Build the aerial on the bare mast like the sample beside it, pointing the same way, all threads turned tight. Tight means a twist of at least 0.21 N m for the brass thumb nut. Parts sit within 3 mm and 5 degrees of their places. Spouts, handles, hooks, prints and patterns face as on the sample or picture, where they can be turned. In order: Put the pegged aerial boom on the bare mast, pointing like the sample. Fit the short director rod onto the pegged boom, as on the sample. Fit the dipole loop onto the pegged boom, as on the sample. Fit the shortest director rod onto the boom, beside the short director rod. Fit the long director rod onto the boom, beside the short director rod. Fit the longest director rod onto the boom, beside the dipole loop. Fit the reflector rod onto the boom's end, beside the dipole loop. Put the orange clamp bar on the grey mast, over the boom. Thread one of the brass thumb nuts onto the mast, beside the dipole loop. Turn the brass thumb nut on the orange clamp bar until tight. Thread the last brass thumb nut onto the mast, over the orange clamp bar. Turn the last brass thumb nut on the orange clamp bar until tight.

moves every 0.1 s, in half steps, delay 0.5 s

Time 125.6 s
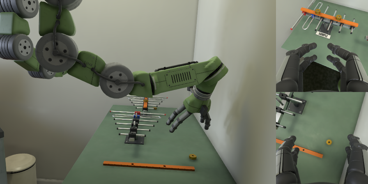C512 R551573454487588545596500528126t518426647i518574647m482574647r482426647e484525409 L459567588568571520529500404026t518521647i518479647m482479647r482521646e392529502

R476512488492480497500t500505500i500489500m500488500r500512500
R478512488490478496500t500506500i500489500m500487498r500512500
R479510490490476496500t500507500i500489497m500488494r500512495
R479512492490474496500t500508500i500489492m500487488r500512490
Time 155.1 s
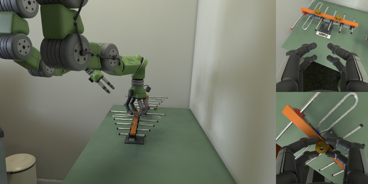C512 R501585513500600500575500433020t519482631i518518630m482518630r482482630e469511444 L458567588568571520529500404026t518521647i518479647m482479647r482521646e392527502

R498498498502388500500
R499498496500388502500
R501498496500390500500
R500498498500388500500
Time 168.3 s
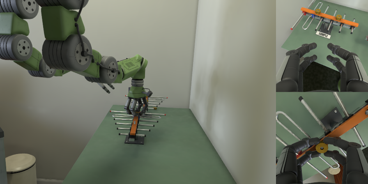C512 R501585513500600500434500425008t518488631i518511631m482511631r482489631e468521443 L458567588568571520529499404026t518521647i518479647m482479647r482521646e392527502

R500496498500600500500t500503498i500494496m500493496r500507496
R501496496500610500500t500504498i500493496m500492496r500507496
R501496496502612500500
R501496496500612498500m500493496r500507496
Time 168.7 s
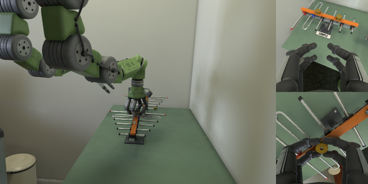C512 R501585513500600500432500427004t518489629i518509630m482509629r482490629e468521443 L458567588568571520529499404026t518521647i518479647m482479647r482521646e392527502

R501496496500614500500
R501496496500612500500
R501496496500612500500
R501496496500612500500
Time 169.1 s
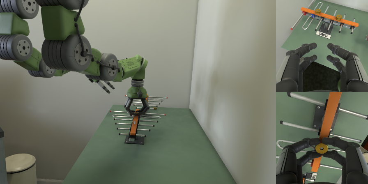C512 R501585513500600500401500490002t518490629i518508629m482508629r482491629e468519443 L458567588568571520529499404026t518521647i518479647m482479647r482521646e392527502

R501496496500612500500
R501496496500612500500
R501496496502612498500
R501496496502612498500
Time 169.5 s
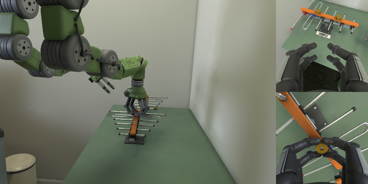C512 R501585513500600499433500574001t518490629i518508629m482508629r482492629e468515443 L458567588568571520529499404026t518521647i518479647m482479647r482521646e392527502

R501496496500612500500e502494502
R499494496500612500500e502502500
R499494496500612500500
R499496496502610500500
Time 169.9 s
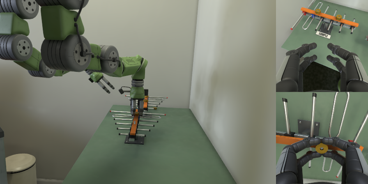C512 R501585513500600499500501600001t518490629i518508629m482508629r482492629e469512444 L458567588568571520529499404026t518521647i518479647m482479647r482521646e392527502

R499494496502610500500
R499494496500612500500
R499494496500612500500t500502499i500495497m500495497r500505497
R499494496500612498500t500498500i500501499m500501499r500499499
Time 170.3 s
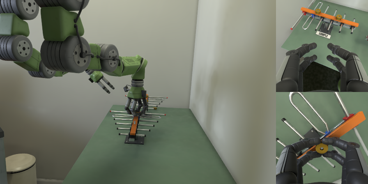C512 R501585513500600499574500567001t518490629i518508629m482508629r482492629e468511444 L458567588568571520529499404026t518521647i518479647m482479647r482521646e392528502

R499494496500610500500t500493502i500508501m500508501r500493501
R498496498500612500500t500493501i500510501m500510501r500491501
R500496498500562500500t500493502i500510501m500509501r500491501
R500498498500476500500t500497501i500506501m500505501
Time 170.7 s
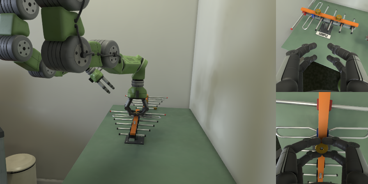C512 R501585513500600500600500490001t518490629i518508629m482508629r482492629e469508444 L459567588568571520529499404026t518521647i518479647m482479647r482521646e392528502

R501500496500414500500t500499500i500502500m500501500r500498500
R499500496500392500500i500499500
R498500498500390500500i500499500r500501500
R498498498502392500500
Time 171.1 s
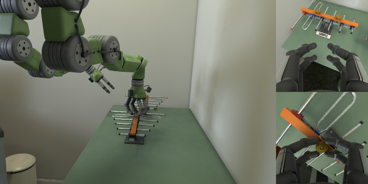C512 R501584513500600500562500422018t518483631i518517630m482517630r482483630e469504445 L458567588568571520529500404026t518521647i518479647m482479647r482521646e392528502

R499498496502392500500
R501500496500392500500
R500498498500390500500
R500498498500390500500
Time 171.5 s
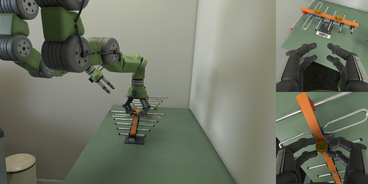C512 R501584513500600499596500472021t518481631i518519630m482518630r482481630e469506445 L458567588568571520529499404026t518521647i518479647m482479647r482521646e392528502

R500500498500392500500
R500500498500392500500
R500498498500392500500
R499498496500390500500
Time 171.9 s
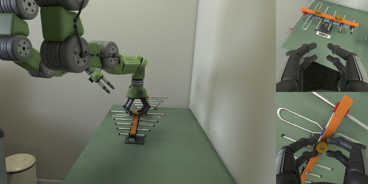C512 R501585513500600500586500550021t518481631i518518630m482518630r482482630e468509444 L458567588568571520529500404026t518521647i518479647m482479647r482521646e392528502

R499498496500392500500
R499500496500392500500
R500498498500392500500
R500498498500392500500
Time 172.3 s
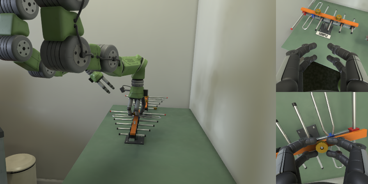C512 R501585513500600500513500599021t518481631i518518630m482518630r482482630e468512444 L458567588568571520529499404026t518521647i518479647m482479647r482521646e392528502

R500498498500392500500
R501498496500390500500
R498498498500392500500t500505500i500495500m500495500r500505500
R498498498500392500500
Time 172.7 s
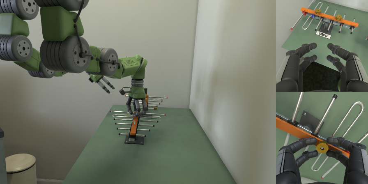C512 R501585513500600500445500583021t518481631i518518630m482518630r482482630e468515443 L458567588568571520529499404026t518521647i518479647m482479647r482521646e392528502

R498500498500390500500t500504500i500495500m500495500r500505500
R501500496500392500500t500503500i500495500m500495500r500505500
R501498496500416500500t500503500i500495500m500495500r500505500
R500498498500458500500t500503500i500495500m500495500r500501500
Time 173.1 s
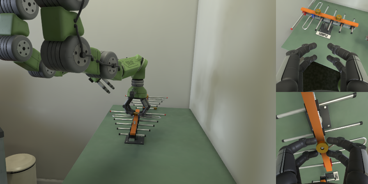C512 R501584513500600500402500517020t518482631i518518630m482518630r482482630e468517443 L458567588568571520529499404026t518521647i518479647m482479647r482521646e392528502

Rt500499500i500500499m500495500r500499500
Rm500494500e500538500
Rt500500499i500498499m500499499r500502499
R501500496500522500500t500504498i500494498m500496497r500506497
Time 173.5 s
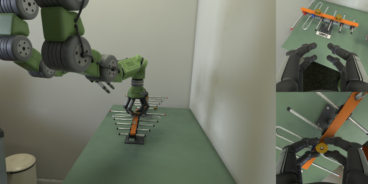C512 R501585513500600500418500442008t518487631i518512631m482511630r482488631e468520443 L458567588568571520529499404026t518521647i518479647m482479647r482521646e392528502

R500500498500562500500t500507497i500490496m500492494r500510495
R500498498500588500500t500506497i500491495m500491494r500510495
R500498498502596500500t500506497i500491495m500490494r500509495
R500496498502596500500r500509495
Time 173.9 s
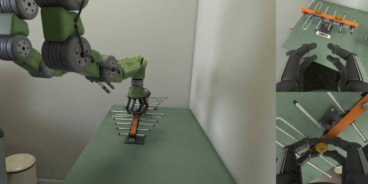C512 R501584513500600500425500434008t518487631i518511630m482509632r482487631e468520443 L458567588568571520529500404026t518521647i518479647m482479647r482521646e392528502

R500496498500598500500
R503496496500598500500
R503496496500598500500
R503496496500596500500
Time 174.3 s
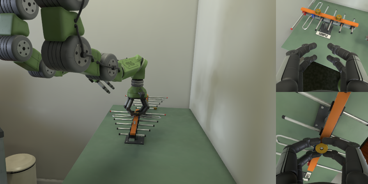C512 R501585513500600500401500484001t518491630i518508630m482508630r482491630e468518443 L458567588568571520529499404026t518521647i518479647m482479647r482521646e392528502

R503496496500596498500
R501496496500598498500
R501496496502598500500
R501496496502588500500
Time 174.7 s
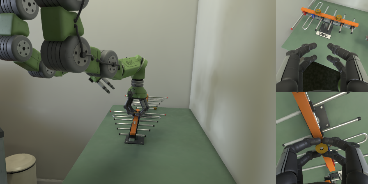C512 R501585513500600500411500546001t518491630i518508630m482508630r482491630e468516443 L458567588568571520529499404026t518521647i518479647m482479647r482521646e392528502

R501496494500572498500
R501496494500562498500
R501496494500560500500
R501496494500558500500e502504502 Le502498502
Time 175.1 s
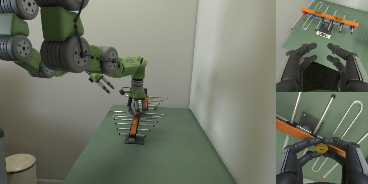C512 R501585513500600499464501593001t518491630i518508630m482508630r482491630e468513444 L458567588568571520529499404026t518521647i518479647m482479647r482521646e392528502

R501496494500558500500
R501496494500560500500e502504502
R501496494500560500500
R501496494500558498500
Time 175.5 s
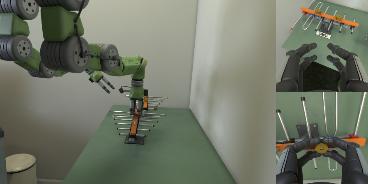C512 R501585513500600500517500598001t518491630i518508630m482508630r482491630e468511444 L458567588568571520529499404026t518521647i518479647m482479647r482521646e392528502

R501496494500558498500t500506497i500490495m500489495r500510495
R499496494500558500500
R499496494500560500500
R501496494500560500500
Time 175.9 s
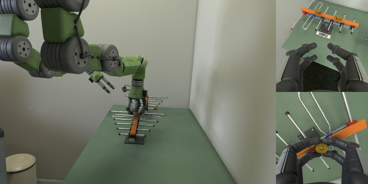C512 R501585513499600500562500578001t518491630i518508630m482508630r482491630e469511444 L458567588568571520529499404026t518521647i518479647m482479647r482521646e392528502

R499496494498560500500
R499496494498560500500
R499496494500558500500
R499496494500550500500
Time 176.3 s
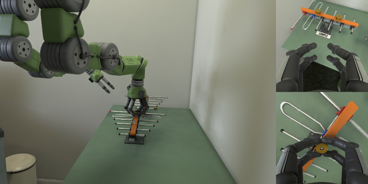C512 R501585513500600500587500550000t518492630i518507630m482508631r482492630e468510444 L458567588568571520529499404026t518521647i518479647m482479647r482521646e392528502

R499496494500536500500
R499496494500526500500
R499496494500522500500
R499496496498520500500t500507496i500492494m500486492r500509494
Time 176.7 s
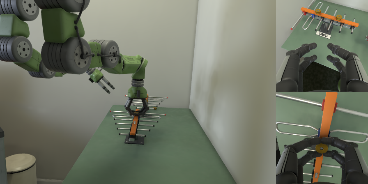C512 R501585513500600500600500502000t518492630i518505630m482509631r482492630e469507444 L459567588568571520529499404026t518521647i518479647m482479647r482521646e392528502

R499498496500496500500m500486493
Ri500493495r500509495
hold
hold
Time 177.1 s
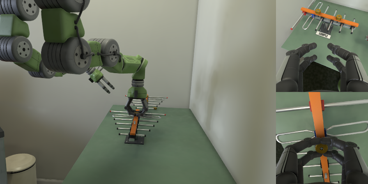C512 R501585513500600500599500483000t518492630i518503630m482509631r482493630e469507444 L458567588568571520529499404026t518521647i518479647m482479647r482521646e392528502

Rm500487493
Rt500505497m500488493r500509495
Rt500500498i500500497m500495496r500503497
Rt500492501i500510500m500506499r500493500
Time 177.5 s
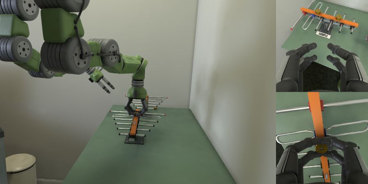C512 R501585513500600501599500483000t518493630i518503630m482507631r482494630e469507444 L458567588568571520529499404026t518521647i518479647m482479647r482521646e392528502

R498496498500500500500t500488501i500515501m500512500r500487501
Rt500488502i500516502m500512501r500486502
Rt500492501i500513502m500510501r500488502
Rt500498500i500505500m500503500r500495500
Ri500500499r500500499
Ri500498500r500502500
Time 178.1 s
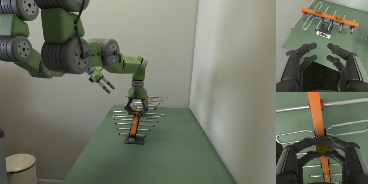C512 R501585513500600500599500483001t519489629i518507629m482510630r482492629e469507444 L458567588568571520529499404026t518521647i518479647m482479647r482521646e392528502

Rt500501500m500499500
hold
hold
R501496496
R501486496
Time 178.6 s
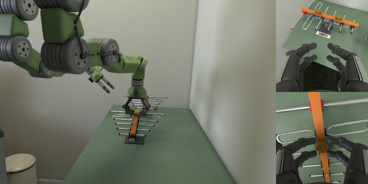C512 R501585513500600500599500483024t519480631i518520630m482520631r482480630e469507444 L458567588568571520529499404026t518521647i518479647m482479647r482521646e392528502

R503474494e501502496 Le502498502
R514462486e502510488 Le502496502
R533458475504502499500e506514477 Le502496502
R556466455512504498500e509514457
R575476440521506497500e508516439
R584480433527508494500e503522432 Le502498502
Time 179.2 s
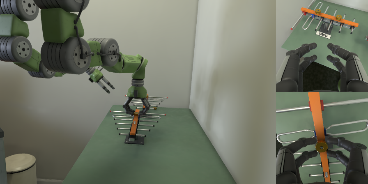C512 R501584513500600501599500483022t519481631i518519631m482519631r482481631e469506444 L458567588568571520529499404026t518521647i518479647m482479647r482521646e392528502

R584482433530510493500
R584484435532510491500
R584486435532510489500
R582488435532510489500
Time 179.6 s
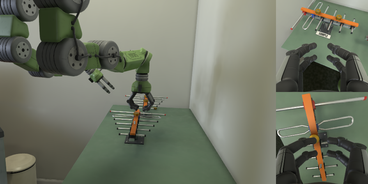C512 R510575507501600507598500481022t519481631i518519631m482519631r482481631e470510434 L458567588568571520529499404026t518521647i518479647m482479647r482521646e392527502

R584488433532512489500
R584488433533512487500
R584488435533510487500
R582490435531510487500
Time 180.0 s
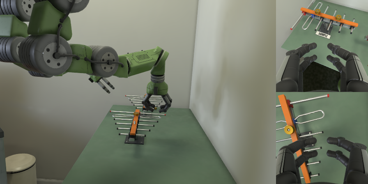C512 R527572495506596527597501475022t519481631i518519631m482519631r482481631e469513423 L458567588568571520529499404026t518521647i518479647m482479647r482521646e392527502

R580490436528510489500
R572492443520508491500
R561494453511504494500
R542496469505502497500
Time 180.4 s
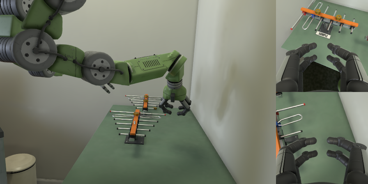C512 R545569482516586548595500468022t519481631i518519631m482519631r482481631e468518413 L458567588568571520529499404026t518521647i518479647m482479647r482521646e392527502

R523498482
R508498491
hold
hold
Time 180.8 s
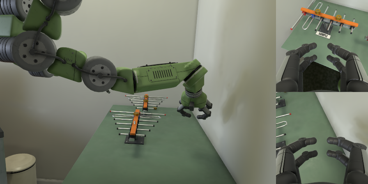C512 R565567468526572564592500461022t519481631i518519631m482519631r482481631e475521408 L459567588568571520529500404026t518521647i518479647m482479647r482521646e392527502

hold
hold
hold
R498500500
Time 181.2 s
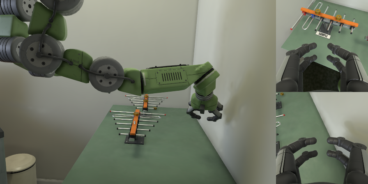C512 R570567464527571565592500461022t519481631i518519631m482519631r482481631e477520408 L459567588567571520529500404026t518521647i518479647m482479647r482521646e392527502

R498500502
hold
hold
hold
B500502497
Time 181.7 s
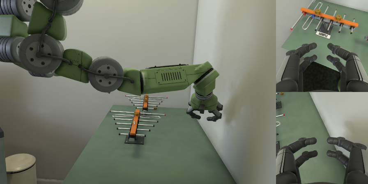C512 R570567465527572564592500461022t519481631i518519631m482519631r482481631e477520408 L459567588568571520529500404026t518521647i518479647m482479647r482521646e392527502

B501507491
B503514483
B504521475
B505528468
B506534460
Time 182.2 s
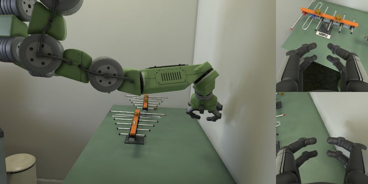C512 R569567465527572564592500461022t519481631i518519631m482519631r482481631e477520408 L459567588568571520529500404026t518521647i518479647m482479647r482521646e392527502

B508539453
B510544446
B511549441
B512553435
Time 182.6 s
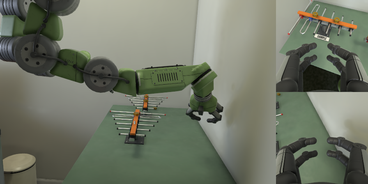C512 R568567459532572562589500454022t519481631i518519631m482519631r482481631e471520410 L466567590569571515522500402026t518521647i518479647m482479647r482521646e393527510

B513556431
B514560427
B514562424
B515564422
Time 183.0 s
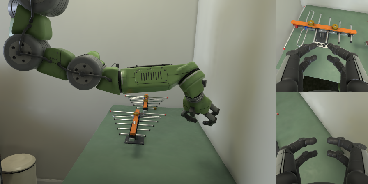C512 R563567451540571557582500443022t519481631i518519631m482519631r482481631e462520414 L480567595570571506509500400026t518521647i518479647m482479647r482521646e396527522

B516565420
B516566419
B516566419
B516566420
